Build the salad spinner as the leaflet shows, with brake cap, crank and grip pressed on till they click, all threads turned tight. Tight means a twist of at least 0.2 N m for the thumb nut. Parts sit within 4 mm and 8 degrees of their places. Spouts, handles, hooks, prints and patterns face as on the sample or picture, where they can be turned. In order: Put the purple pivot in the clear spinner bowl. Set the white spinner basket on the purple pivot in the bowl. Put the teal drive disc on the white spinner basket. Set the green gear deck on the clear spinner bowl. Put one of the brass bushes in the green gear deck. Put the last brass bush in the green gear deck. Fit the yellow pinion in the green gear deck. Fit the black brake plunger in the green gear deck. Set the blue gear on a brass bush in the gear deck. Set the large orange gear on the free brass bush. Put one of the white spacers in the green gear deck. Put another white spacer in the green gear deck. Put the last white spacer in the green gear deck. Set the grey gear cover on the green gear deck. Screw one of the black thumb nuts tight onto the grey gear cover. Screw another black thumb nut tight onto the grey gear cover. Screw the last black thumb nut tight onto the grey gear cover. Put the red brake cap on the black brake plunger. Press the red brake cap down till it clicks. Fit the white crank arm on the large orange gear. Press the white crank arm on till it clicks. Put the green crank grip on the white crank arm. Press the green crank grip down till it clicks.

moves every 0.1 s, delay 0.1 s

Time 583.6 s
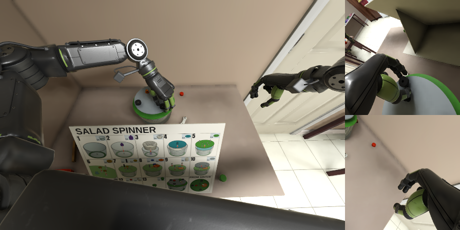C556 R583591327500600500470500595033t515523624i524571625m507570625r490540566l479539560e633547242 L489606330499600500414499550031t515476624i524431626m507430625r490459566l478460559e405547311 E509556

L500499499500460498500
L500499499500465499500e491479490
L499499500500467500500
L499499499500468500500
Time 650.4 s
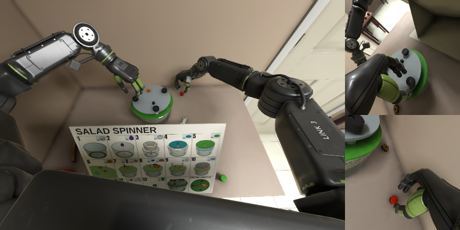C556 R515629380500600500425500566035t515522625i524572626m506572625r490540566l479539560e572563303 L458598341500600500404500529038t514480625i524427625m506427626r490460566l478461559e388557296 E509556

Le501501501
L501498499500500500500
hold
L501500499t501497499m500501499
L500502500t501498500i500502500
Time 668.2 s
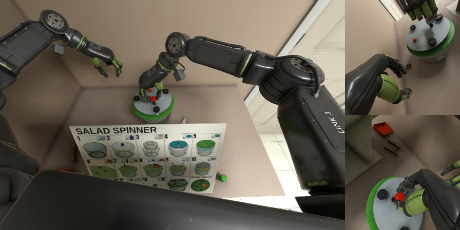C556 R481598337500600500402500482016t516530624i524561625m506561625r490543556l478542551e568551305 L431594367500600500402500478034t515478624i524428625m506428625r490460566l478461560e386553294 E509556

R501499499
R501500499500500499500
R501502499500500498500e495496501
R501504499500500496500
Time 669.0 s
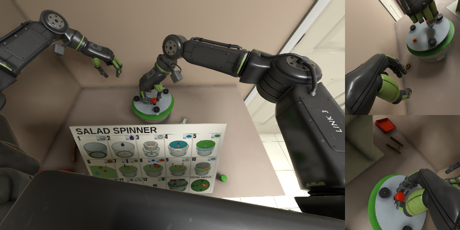C556 R481601337506600500402506482016t515530624i524561625m506561625r490543556l478542551e566550306 L431594367500600500402500478034t515478624i524428625m506428625r490460566l478461560e386553294 E509556

R501505499500500500500
R501504498
hold
hold
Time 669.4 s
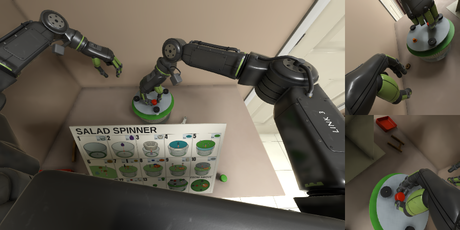C556 R481604337506600500402506482016t515530624i524561625m506561625r490543556l478542551e565551306 L431594367500600500402500478034t515478624i524428625m506428625r490460566l478461560e386553294 E509556

R501499499
hold
hold
hold
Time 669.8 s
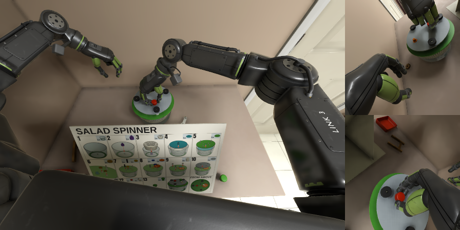C556 R481604337506600500402506482016t515530624i524561625m506561625r490543556l478542551e565551306 L431594367500600500402500478034t515478624i524428625m506428625r490460566l478461560e386553294 E509556

R501500499
hold
hold
Rt501510497i499494498m500495497
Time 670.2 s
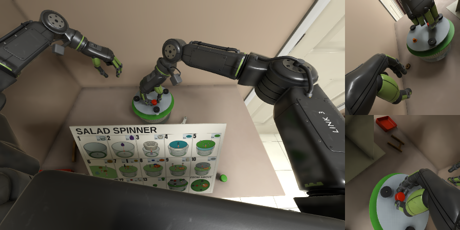C556 R481604337506600500402506482016t515530624i524561625m506561625r490543556l478542551e565551306 L431594367500600500402500478034t515478624i524428625m506428625r490460566l478461560e386553294 E509556

Rt500503499i500498499m500498499
Rt500499500i500501500m500501500
Rt500498500i500504500m500504501
Rt500496500i500506500m500506500
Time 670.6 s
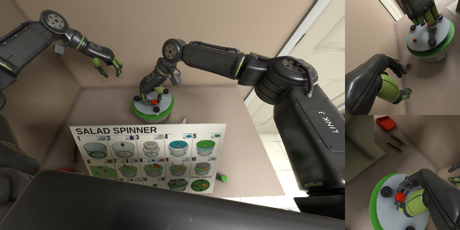C556 R481604337506600500402506482019t515528624i524562625m506562625r490543556l478542551e565551306 L431594367500600500402500478034t515478624i524428625m506428625r490460566l478461560e386553294 E509556

Rt500495500i500507500m500507500r500498504l501498502
Rt500498500m500504500r500499504l500499503
Ri500502500r500498507l500498506
R501498498
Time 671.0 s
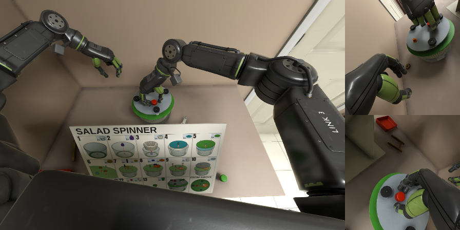C556 R481604337506600500402506482030t514524624i524569625m506569625r490541559l478540554e565551306 L431594367500600500402500478034t515478624i524428625m506428625r490460566l478461560e386553294 E509556

R501495498r500500503l500500503
R501491499r500500502l501500502
R500489499500500501500r500500502
R499488499
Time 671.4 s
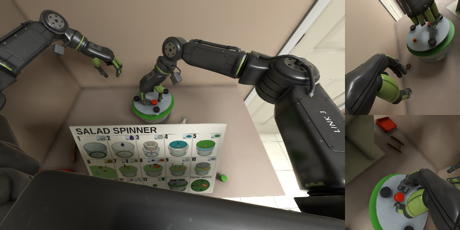C556 R481602337506600500402506482030t514525624i524569625m506569625r490541564l479539558e566551306 L431594367500600500402500478034t515478624i524428625m506428625r490460566l478461560e386553294 E509556

R494492497500500503500r500500501l500500501
R489496496500500504500
R488499496500500504500
R490499497
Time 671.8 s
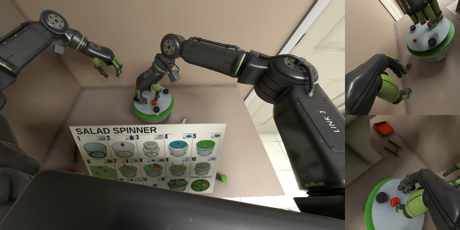C556 R478600336502600500402502482030t514525624i524569625m506569625r490540566l479539559e565550306 L431594367500600500402500478034t515478624i524428625m506428625r490460566l478461560e386553294 E509556

hold
R499499498500500501500
hold
hold
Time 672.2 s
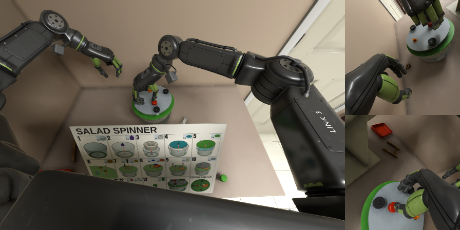C556 R475600335500600500402500482030t514525624i524569625m506569625r490540566l478539560e563551306 L431594367500600500402500478034t515478624i524428625m506428625r490460566l478461560e386553294 E509556

R501501499501500500500
R501504500
R501506499e498502500
R501507499e498503500
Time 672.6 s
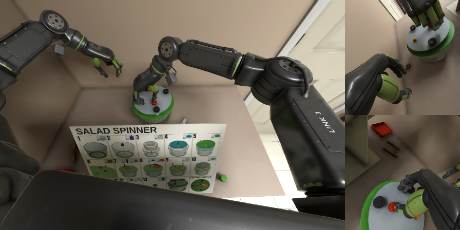C556 R475601336500600500402500482029t515525624i524569625m506569625r490540566l478539560e563552306 L431594367500600500402500478034t515478624i524428625m506428625r490460566l478461560e386553294 E509556

R501511499e498504500
R502514499
R501515499t499499501
R501518500
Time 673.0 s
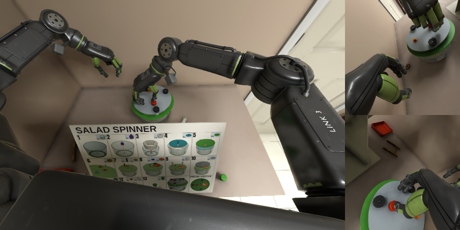C556 R475601336500600501402500482028t516526624i524569625m506569625r490540566l478539560e563551307 L431594367500600500402500478034t515478624i524428625m506428625r490460566l478461560e386553295 E509556

Rt498498501
R502517499
R502512499
R502506499t496497502
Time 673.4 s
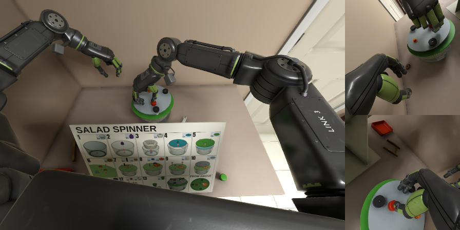C556 R475601337501600501402501483028t517526623i524569625m506569625r490540566l478539560e562551307 L431594367500600500402500478034t515478624i524428625m506428625r490460566l478461560e386553295 E509556

R502499499t496497502
R502493499t496497501
R502493499t496498500
Rt499500500
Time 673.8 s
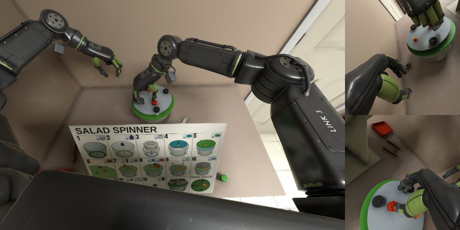C556 R475600336501600500402501482031t513523625i524569625m506569625r490540566l478539560e563550306 L431594367500600500402500478034t515478624i524428625m506428625r490460566l478461560e386553294 E509556

Rt502501499
hold
R501498498t502499499i500502500m500502500
R502494499
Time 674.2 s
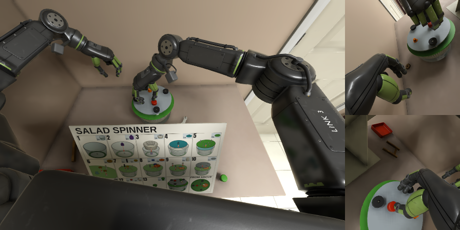C556 R476599336500600500402500482030t515524624i524569625m506569625r490540566l478539560e563550306 L431594367500600500402500478034t515478624i524428625m506428625r490460566l478461560e386553294 E509556

R505489499500501500500t500499500
R515484498500503500500
R526482497500504500500e524487496
R537485497500506500500
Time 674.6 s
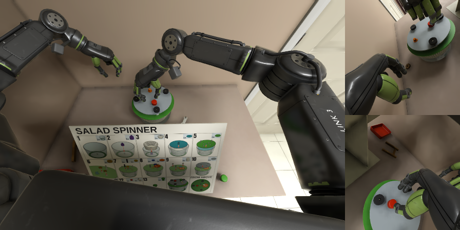C556 R480594335500600500401500485033t515523624i524571625m506571625r490540566l478539560e567548305 L432594367500600500402500478034t515478624i524428625m506428625r490460566l478461560e386553294 E509556

R544491496500508500500
R547496496500508500500
R547500496500508500500e541500484
R546505495500508500500e539501482
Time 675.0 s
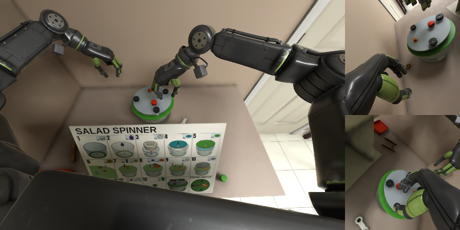C556 R498591334500600501400500496033t515523624i524571625m506571625r490540566l479539560e584545301 L431594367500600500402500478034t515478624i524428625m506428625r490460566l478461560e386553294 E509556

R545509496500508500500e537502480
R540516496499508500500
R534520497499507500500
R524518497500505500500
